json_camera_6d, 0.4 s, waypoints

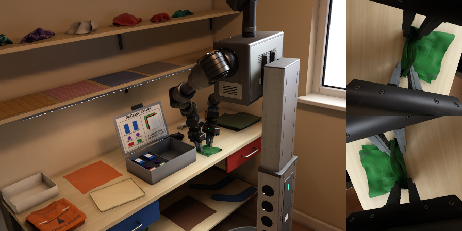R 228 185 2096, -9 97 21, -63 -22 74, 18. L 163 208 2048, 23 86 45, 63 22 -74, 17. Base. Camera 1746, -7 -93 -36
{"right": {"position": [0.228, 0.185, 2.096], "rotation": [-0.769, 0.067, -0.636, -0.633, -0.218, 0.743], "gripper": 0.018}, "left": {"position": [0.163, 0.208, 2.048], "rotation": [0.739, -0.455, 0.497, 0.633, 0.217, -0.743], "gripper": 0.017}, "base": [0.000, 0.000, 0.000]}

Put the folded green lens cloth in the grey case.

{"right": {"position": [0.234, 0.187, 2.091], "rotation": [-0.769, 0.066, -0.636, -0.633, -0.215, 0.743], "gripper": 0.006}, "left": {"position": [0.168, 0.211, 2.043], "rotation": [0.739, -0.455, 0.496, 0.633, 0.218, -0.743], "gripper": 0.006}, "base": [0.000, 0.000, 0.000]}
